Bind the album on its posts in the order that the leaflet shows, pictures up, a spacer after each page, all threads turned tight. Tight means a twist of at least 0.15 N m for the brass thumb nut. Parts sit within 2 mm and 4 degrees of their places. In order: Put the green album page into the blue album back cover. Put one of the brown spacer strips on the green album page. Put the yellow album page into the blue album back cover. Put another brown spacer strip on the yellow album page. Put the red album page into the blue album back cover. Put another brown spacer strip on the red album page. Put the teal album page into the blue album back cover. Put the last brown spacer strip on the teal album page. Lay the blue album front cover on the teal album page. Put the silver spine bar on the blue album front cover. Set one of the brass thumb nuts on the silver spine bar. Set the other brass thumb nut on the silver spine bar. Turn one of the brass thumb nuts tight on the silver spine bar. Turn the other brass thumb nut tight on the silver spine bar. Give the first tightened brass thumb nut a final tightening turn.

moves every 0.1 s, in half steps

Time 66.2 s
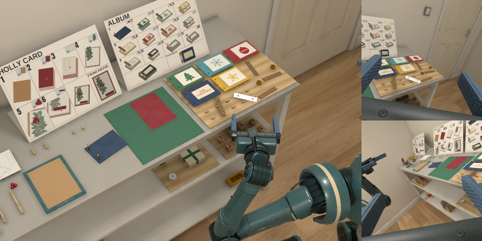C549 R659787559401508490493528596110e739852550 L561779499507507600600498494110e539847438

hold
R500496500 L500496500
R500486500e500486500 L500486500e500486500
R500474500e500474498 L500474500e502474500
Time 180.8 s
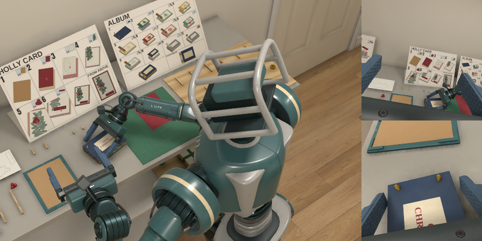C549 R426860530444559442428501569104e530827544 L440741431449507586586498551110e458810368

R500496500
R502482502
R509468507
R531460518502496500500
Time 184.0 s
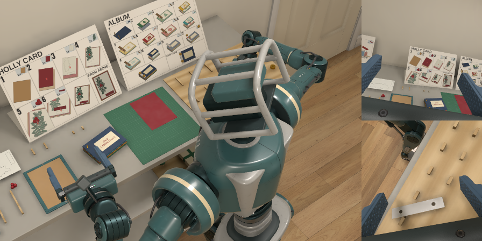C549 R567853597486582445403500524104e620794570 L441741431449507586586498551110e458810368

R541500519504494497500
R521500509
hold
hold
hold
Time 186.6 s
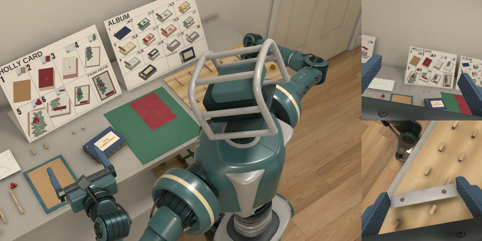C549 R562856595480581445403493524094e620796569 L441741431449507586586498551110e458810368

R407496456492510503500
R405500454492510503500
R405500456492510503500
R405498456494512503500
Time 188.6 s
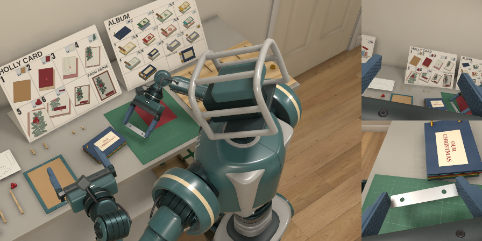C549 R460853547453565440419497559094e558830561 L441741431449507586586499551110e458810368

R405498456494512503500
R406498458494510503500
R410498459494510503500
R414498461494510503500
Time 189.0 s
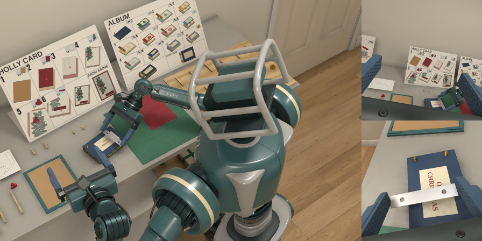C549 R440853537448561440424499565094e542828554 L440741431449507586586498551110e458810368

R429500469496510503500
R449500478
R472500489498504500500
R489500495
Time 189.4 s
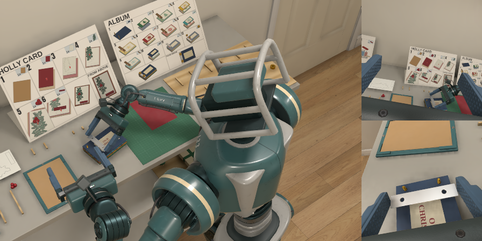C549 R428853532445559441427500569094e532825550 L440741431449507586586498551110e458810368

R498500500
hold
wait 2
R493504491
R485508480500498500500
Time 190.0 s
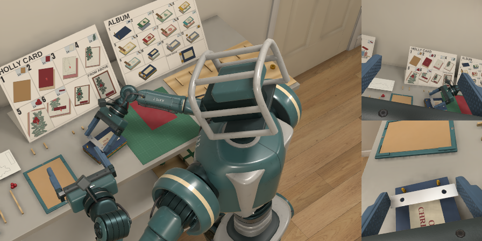C549 R427853531445559441428501569094e532825549 L441741431449507586586498551110e458810368

R481510474
R483510478500498500500
R488512487
R495514495
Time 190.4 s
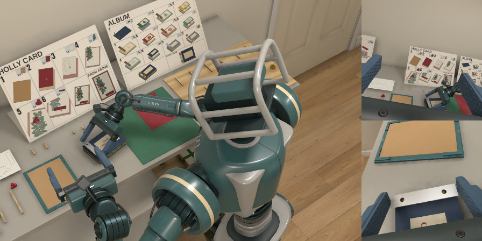C549 R424855526446559440426501568094e528824546 L440741431449507586586498551110e458810368

R500514498
R500512500
hold
R500502500
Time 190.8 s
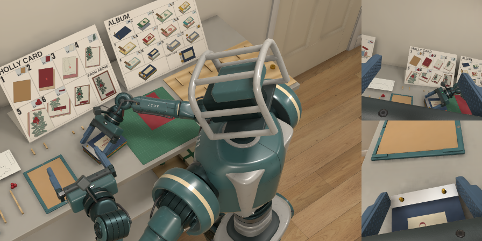C549 R424858526445559440426501568094e528824545 L440741431449507586586498551110e458810368

hold
hold
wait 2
R500504500500498500500
R500508500
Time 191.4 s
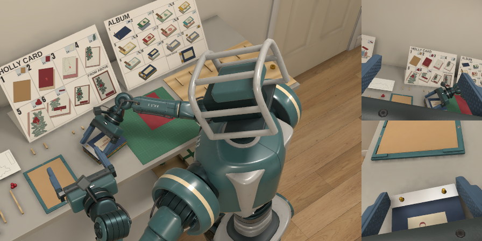C549 R424858526446559440426500567094e528824545 L441741431449507586586498551110e458810368

R500508500
R500508500502500500510
hold
hold
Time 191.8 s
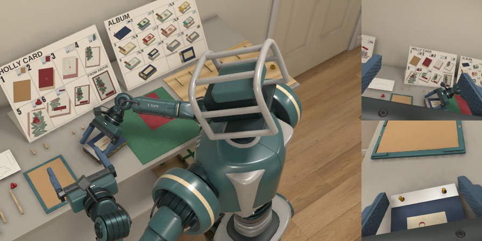C549 R424859526446559440426500567104e528824545 L441741431449507586586498551110e458810368

R500500500
R502496502
R505482505
R511468511500500500460
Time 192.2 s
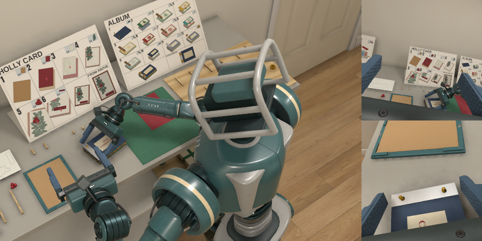C549 R424857527446559440426500567104e528824546 L440741431449507586586498551110e458810368

R537464523500504500460e539518523
R564472540500508498460e569532531
R583484550500510498460
R591494551500510498460
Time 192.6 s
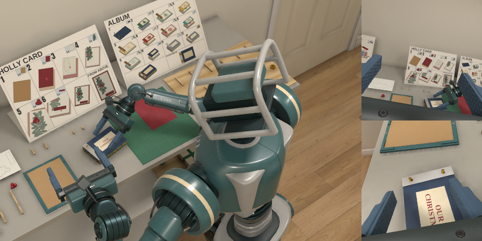C549 R434852533444560443429500570077e541829553 L441741431449507586586498551110e458810368

R594500552500510498464
R594500552500510498500
R594500554500510498500e595512520
R594500554500512498500
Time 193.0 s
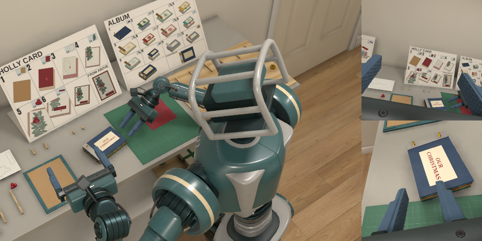C549 R457851546440561449436501577036e562833559 L440741431449507586586498551110e457810368

R594500552500512498500
R594502554502510498500
R594502554502510498500
R592500555500510498500
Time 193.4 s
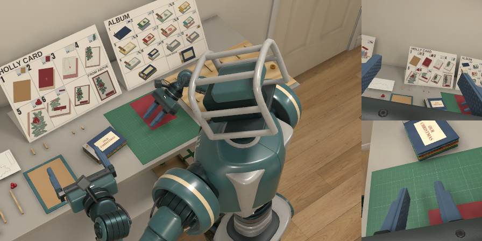C549 R474852556437562454442500581036e583831562 L441741431449507586586498551110e458810368

R592500555500512498500e589478500
R594500554502512498500e586476495
R594500554501510496500
R592500555501510496500
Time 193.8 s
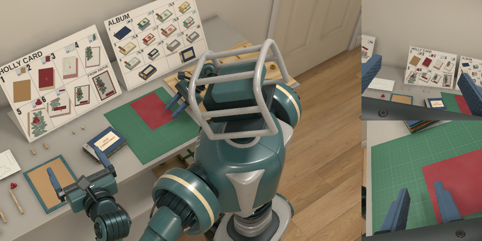C549 R497851570434564461450501587036e602826562 L441741431449507586586498551110e458810368

R592500555500512498500
R594500554500512498500e570466481
R594502554502510498500e562472478
R594502554502510498500e555474475
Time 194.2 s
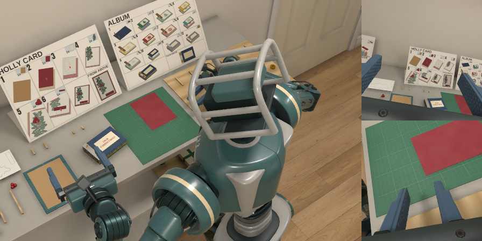C549 R517851581431565467458501591036e618818558 L441741431449507586586498551110e458810368

R592502555502512498500e547480474
R594502554501512496500e539486473
R594502554499510496500
R594502554500512498500
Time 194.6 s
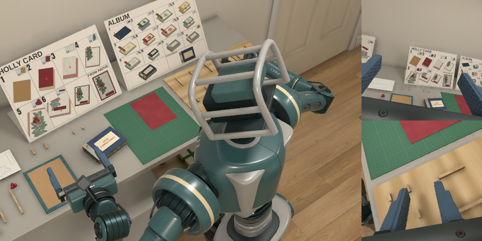C549 R538851593430567474466501594036e627814552 L440741431449507586586498551110e457810368

R594502554502512498500
R596504554501512496500
R596502556499512496500
R596502556500512498500
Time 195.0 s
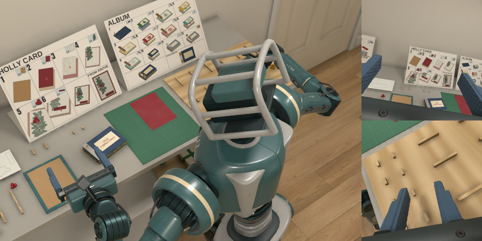C549 R558851605429568481474501597036e631813549 L440741431449507586586498551110e457810368

R594504556502512498500
R594504554501512496500
R592502553499510496500
R585502547500510498500
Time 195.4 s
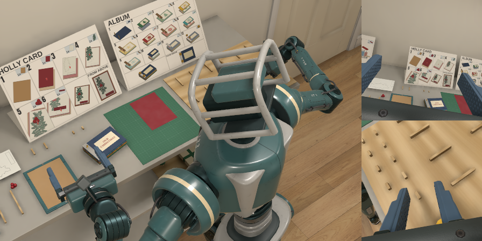C549 R578851617429569487482500598036e632809551 L441741431449507586586498551110e457810368

R565504538502508498500
R544504525502506498500
R522502511
hold
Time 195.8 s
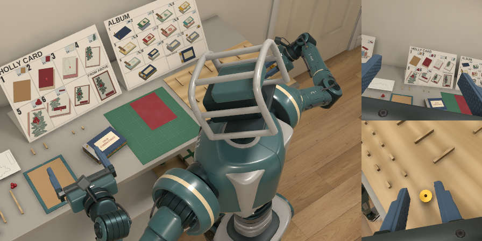C549 R588851622429569490486500599036e631807553 L440741431449507586586498551110e457810368

hold
R500502500
hold
hold
R494518499500500500495
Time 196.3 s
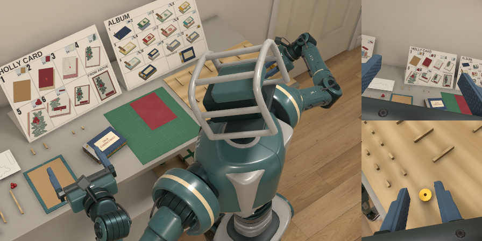C549 R588852623429570491486500599036e631807553 L440741431449507586586498551110e457810368

R490534499
R490538499
R490536499
R494532499
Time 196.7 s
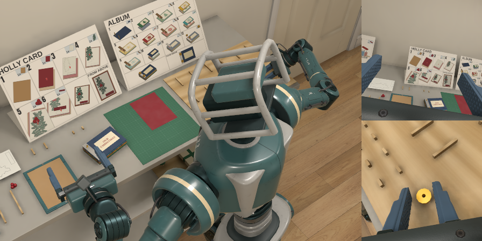C549 R586859622429570490486500599031e629810554 L440741431449507586586498551110e457810368

R498524500
R500512500
R500504500
hold
R500500500500500500479
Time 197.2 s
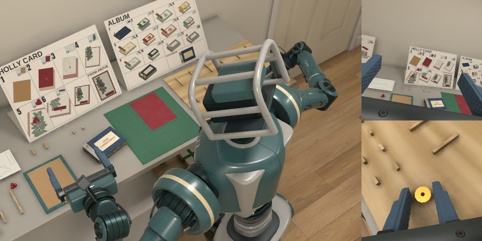C549 R585862622429569490486500599031e628811554 L440741431449507586586498551110e457810368

hold
hold
hold
R500496500
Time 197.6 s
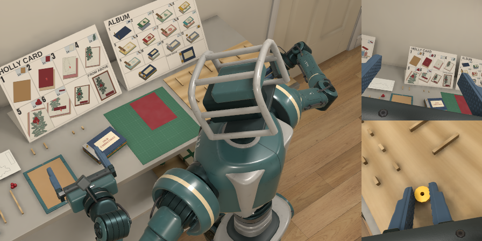C549 R585862622429569490486500599021e628811554 L440741431449507586586498551110e457810368

R500482500
R494468497
R472460484500498500500
R447460469498494500500
